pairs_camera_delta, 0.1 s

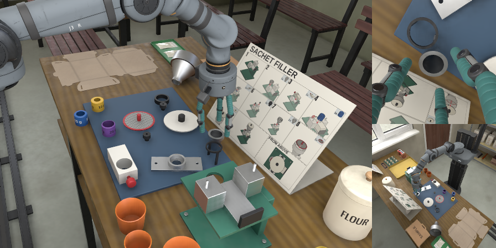R 90 6 1016, 3 77 64, -97 18 -16, 70. Base. Camera 710, 7 -80 -60

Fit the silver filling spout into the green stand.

position x=+1 y=+13 z=+10 rotation rx=+0.0 ry=+0.0 rz=-0.1 | base forward=+0 left=+0 turn_left=+0.0
